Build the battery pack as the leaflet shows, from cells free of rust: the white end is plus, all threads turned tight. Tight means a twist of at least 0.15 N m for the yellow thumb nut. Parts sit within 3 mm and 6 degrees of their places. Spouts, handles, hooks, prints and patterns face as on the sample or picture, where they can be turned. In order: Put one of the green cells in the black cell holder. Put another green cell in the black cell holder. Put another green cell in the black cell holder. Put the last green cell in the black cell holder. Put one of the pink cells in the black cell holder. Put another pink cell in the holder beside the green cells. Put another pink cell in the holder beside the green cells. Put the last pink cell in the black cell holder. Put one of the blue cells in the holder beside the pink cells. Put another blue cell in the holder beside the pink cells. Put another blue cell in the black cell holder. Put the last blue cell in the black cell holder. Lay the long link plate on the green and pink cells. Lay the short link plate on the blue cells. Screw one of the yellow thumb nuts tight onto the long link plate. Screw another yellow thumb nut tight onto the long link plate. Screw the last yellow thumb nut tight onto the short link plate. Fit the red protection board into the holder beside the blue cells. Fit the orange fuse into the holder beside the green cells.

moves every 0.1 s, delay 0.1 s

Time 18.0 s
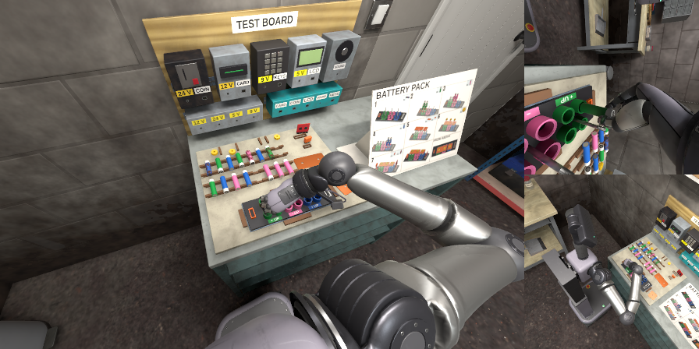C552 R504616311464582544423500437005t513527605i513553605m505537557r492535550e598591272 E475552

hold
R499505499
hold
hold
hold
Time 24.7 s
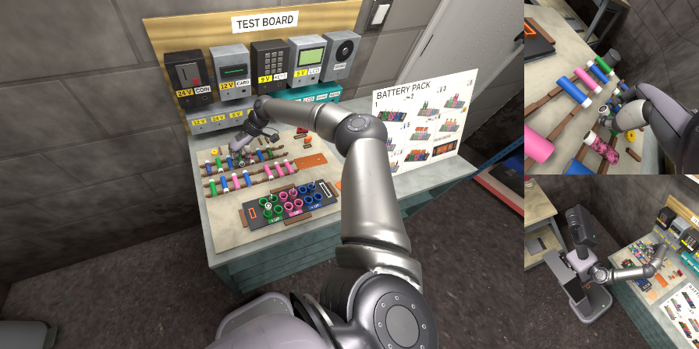C552 R481628359504599489406500467006t513526605i513552606m505537557r492535550e546566318 E475552

R493483516
R492484519
R491488522500500500500
R491488522
R494476514
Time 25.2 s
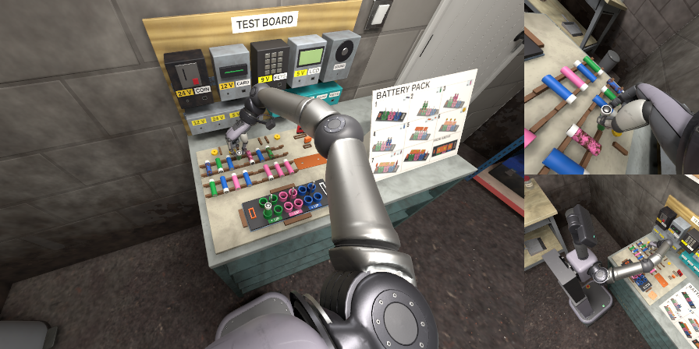C552 R479622366505599487406500467006t514526605i513552606m505537557r492535550e536567320 E475552

R498462504
R500463498
R502474496
hold
hold
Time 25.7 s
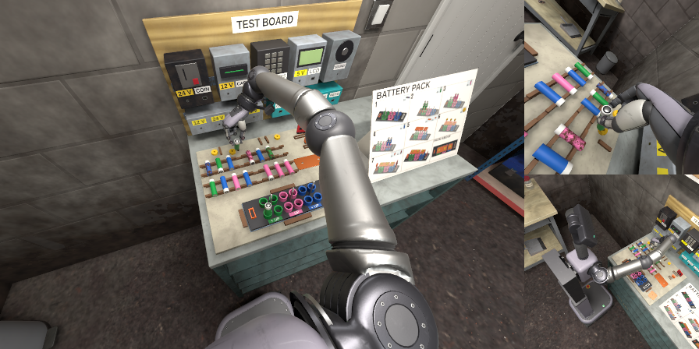C552 R478612368504599487406500467006t513526605i513552606m505537557r492535550e532565320 E475552

hold
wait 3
R499499498
R499499497
hold
Rt499507498m500500499
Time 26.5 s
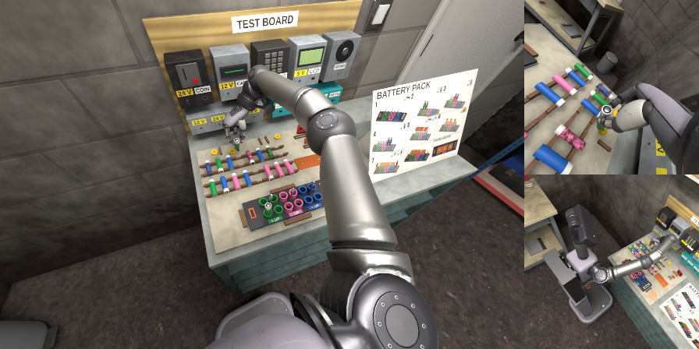C552 R478612368505599487406500467006t513526605i513552606m505537557r492535550e532564319 E475552

R500498498
hold
hold
hold
R506498489496500499500
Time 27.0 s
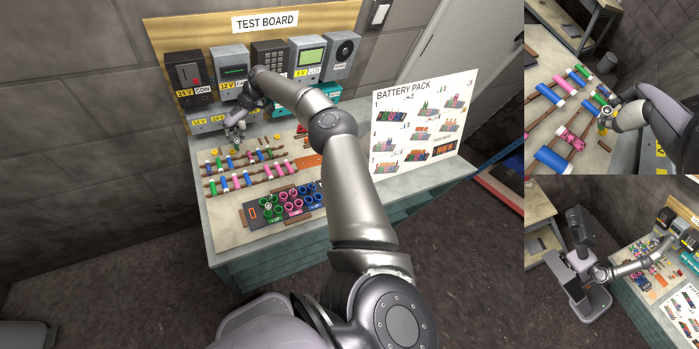C552 R478611367505599487406500467006t512526605i513552606m505537556r492535550e533564319 E475552

R514496478492500497500
R524494464489500496500e541490495
R531493453488500495500
R535493446487500495500
R537494443487500494500
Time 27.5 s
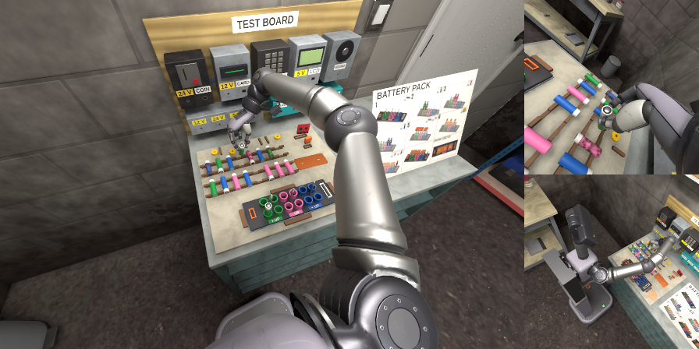C552 R486610357508597476405500467006t512526605i513552606m505537556r492535550e547560317 E475552

R538496442486499494500t502507498
R538497442486499494500
R538500441486499495500
R537504443486500495500
R531510452486500495500
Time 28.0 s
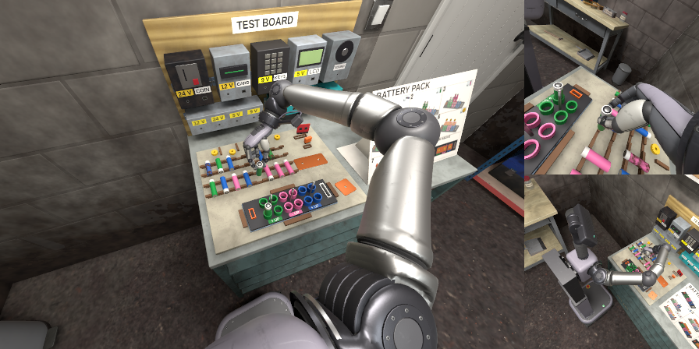C552 R499609337515591461406501467006t513526605i513552606m505537556r492535550e563558311 E475552

R523514464487500495500
R513512479490500496500
hold
R502503495
hold
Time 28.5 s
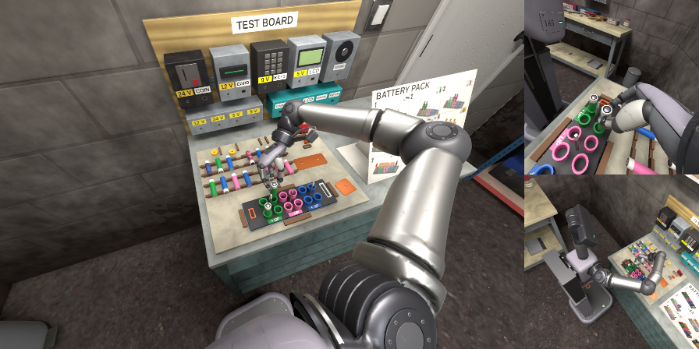C552 R508613324519583448406501467006t513526605i513552606m505537556r492535550e572561306 E475552

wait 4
R499499500
hold
hold
R499500500
hold
hold
hold
R499500499498500500500
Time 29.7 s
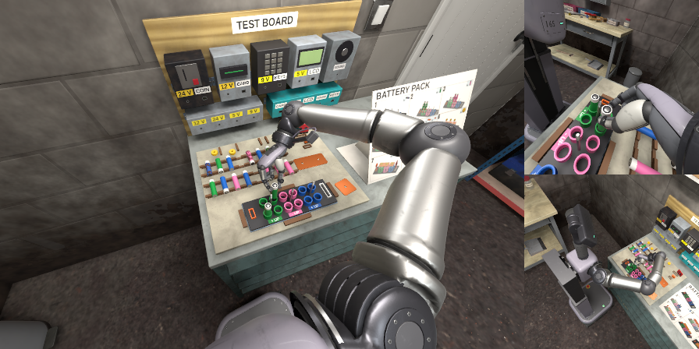C552 R508614323520583447406501467006t513526605i513552606m505537556r492535550e572562307 E475552

R498502499497500501500
R498503499497501501500
R499506499e500507502
R499513499
R500519499
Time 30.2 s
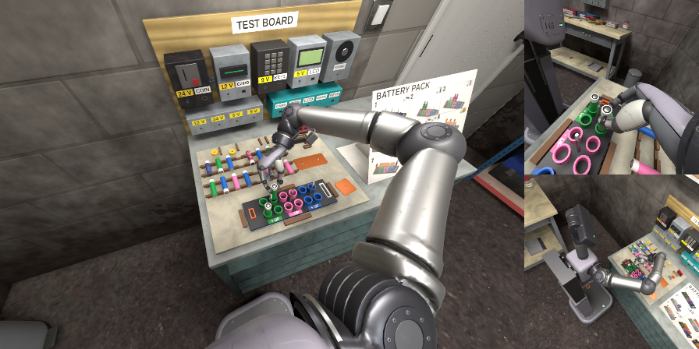C552 R507616323518581445405499467006t513526605i513552606m505537556r492535550e571563307 E475552

R500518499
hold
hold
R499501499
hold
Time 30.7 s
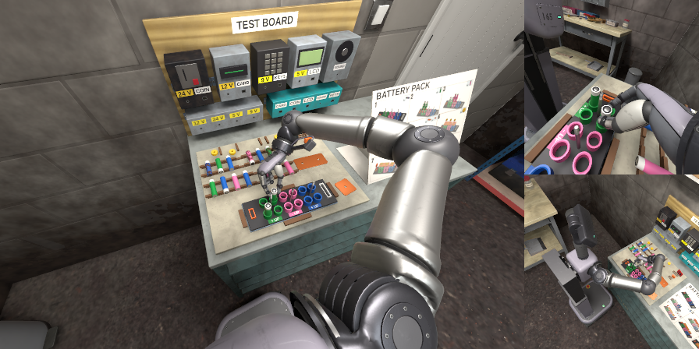C552 R508620323518581445405499468006t513526605i513552606m505537556r492535550e571565308 E475552

hold
Rt500503499i500497499
Rt500499500i500499500
Rt500499500i500501500
Rt500498500i500503500
Rt500497500i500504500
hold
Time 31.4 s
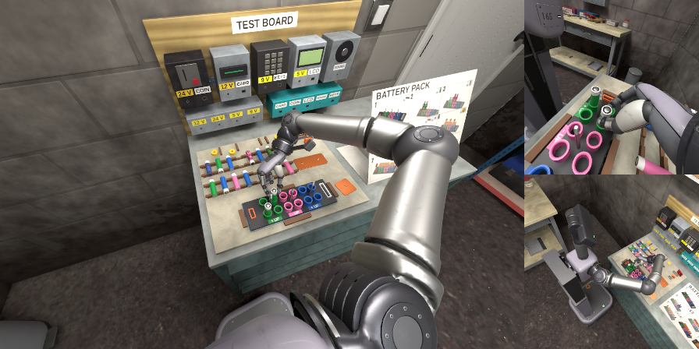C552 R507620323518581445405499468008t512524605i513554606m505537556r492535550e571565308 E475552

Rm500500502r500500502
Rt500500499m500501503r500499503
Rm500501503r500499504
Rt500501500i499499499m500500502
Ri500499499m500500502
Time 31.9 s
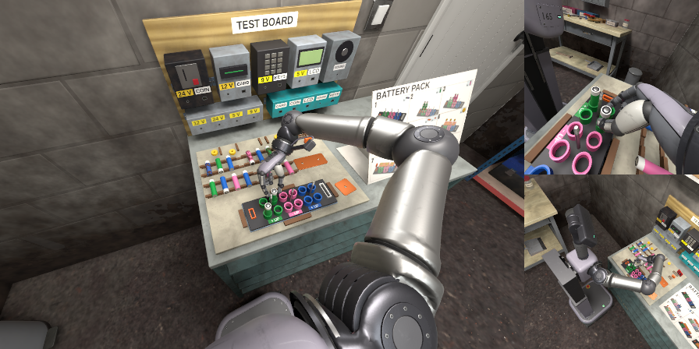C552 R507620323518581445405499468012t512522604i513556606m505537560r492534554e571565308 E475552

Rr500500501
R499492499m500500502
R499479499
R493473503503500501500t500502500
R481478510510499504500t500506499i500496499m500500499r500500499
R470487517516499506500t500503500i500498500m500500501r500500501
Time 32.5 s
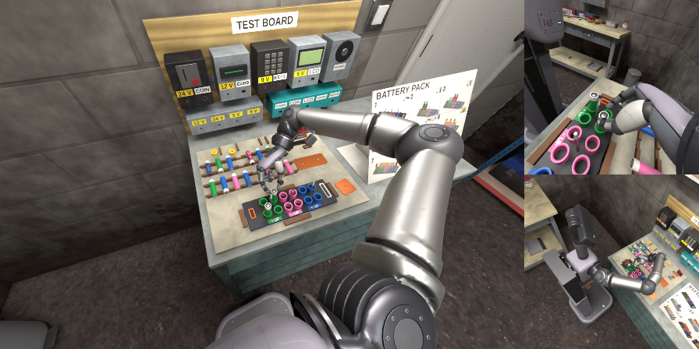C552 R507615324518582446405499468010t513524605i513556605m505537562r492534555e571563307 E475552

R462496522521500507500t500502499m500500501r499500500
R459501524523500508500t500504499i500497499m500500499r500500498
R458504524524500508500t500501500i499500500m499500500r500501500
R458506524524500508500t500503499i500497499m500500499r500500499
R458507524523500508500m500500498r500500498
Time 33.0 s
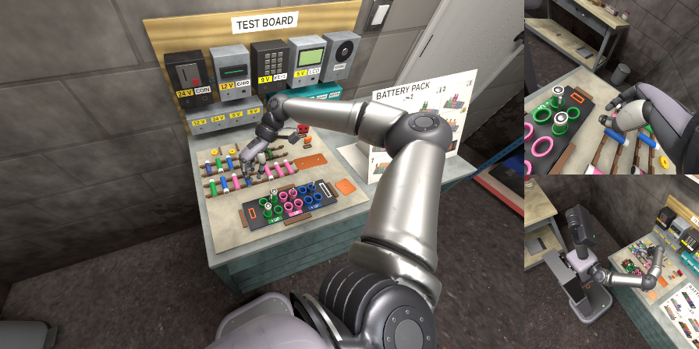C552 R492615333510595470406500467004t513529604i513553605m505537562r492534555e565559310 E475552

R458508524523500509500t500498501i500500501m500500501r500500501
R458508523524500509500t500500501i500501500m500500501r500500501
R459509523524500509500t500502500i500498500m500500499r500500499e483501507
R459510522524500508500t500498500i500500501m500500501r500500501e482502507
R463511520524500508500i500501501
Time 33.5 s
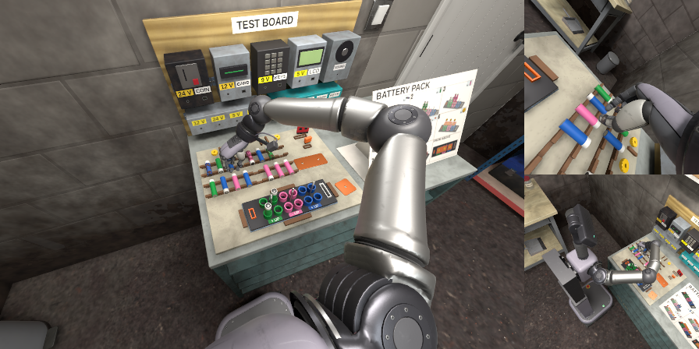C552 R476618344500600501406500467001t513530604i513551605m505537561r491534554e558558313 E475552

R469511516524500508500
R478508511520500507500
R487505505513500505500
hold
hold
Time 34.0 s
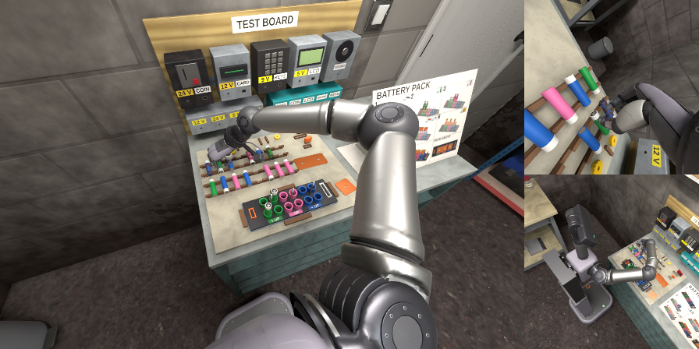C552 R467621350491596526406500467005t512527604i513552606m505537562r491534556e553558315 E475552

hold
hold
hold
R501515499
R501528500501501501500
R500529503
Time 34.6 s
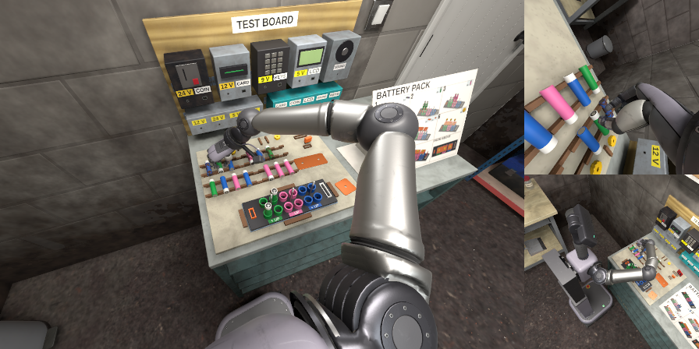C552 R466625350490596527406500467005t512527604i513552606m505537562r491534556e553559315 E475552

R498519507
R497508508500500500500
R496502507
R493500503
R491499501t500496501i499503500
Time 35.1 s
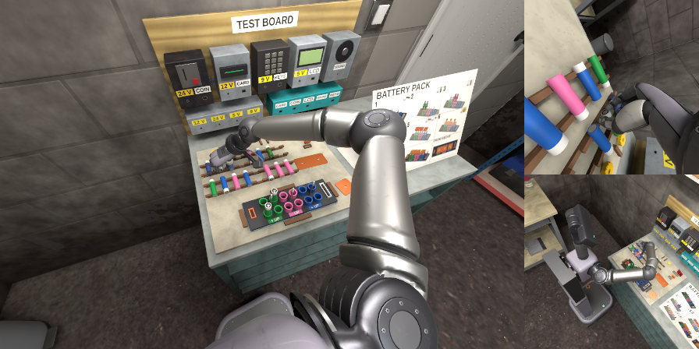C552 R466630353490596528406499467005t512527604i513552606m505537563r491534556e552562316 E475552

R489499505
R490500510t500497500
R492503511
R495506508i500501500
R497505504
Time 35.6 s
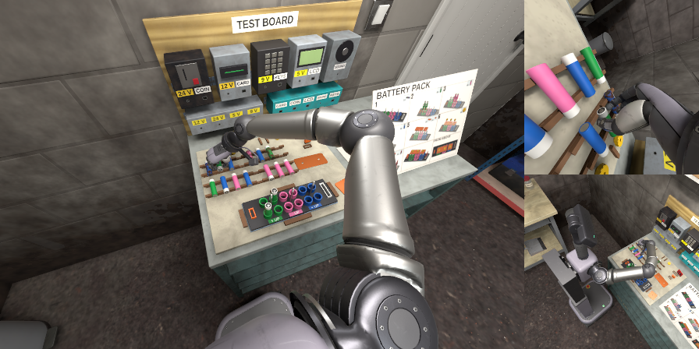C552 R462630356490596527406500467010t512523604i512555606m505537563r491534556e548563317 E475552

hold
hold
Rt500504500i500495500
Rt500505500
Ri501494500
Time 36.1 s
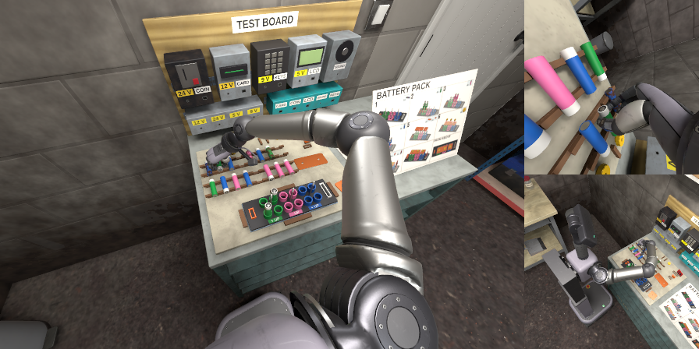C552 R462631357490596528406500467008t512525604i513553606m505537563r491534556e546564318 E475552

Rt500502500i500497499
Rt501505499i501494498m500500498r500500498
Rt501505498m500500497
R500498499499500499500t501507498i501493498r500500497
R500494500493500497500m500500497
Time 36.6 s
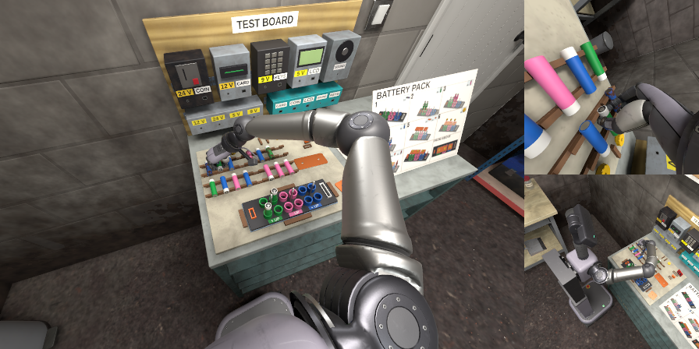C552 R462631357490596527406500467006t513525604i513551605m505537560r491534553e546564318 E475552

R500489500485500495500
R503488490481500493500m500500497r500501498
R506491481479500493500
R505494483479500492500
R502495492480500493500
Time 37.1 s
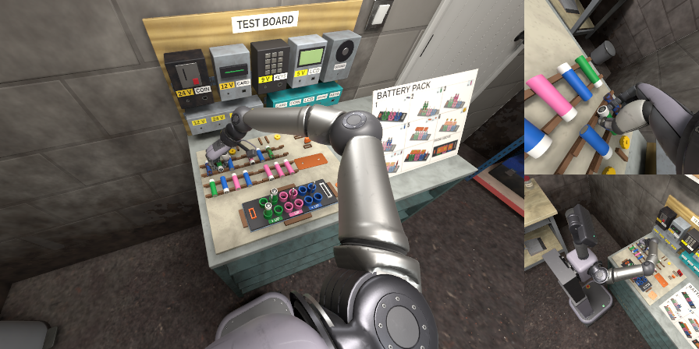C552 R464629353497600508405500467006t512525604i513551605m505537557r491535551e544564318 E475552

R498496501482500493500
R496496506485500495500
R495491509
R495486512
R494483516
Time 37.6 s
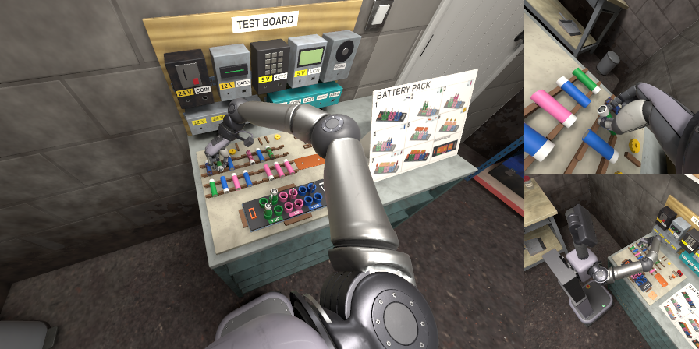C552 R463627354504599488406500467006t513525604i513551605m505537557r491535551e535567320 E475552

R493484519
R492488522
R491488521
R494475513
R498462503
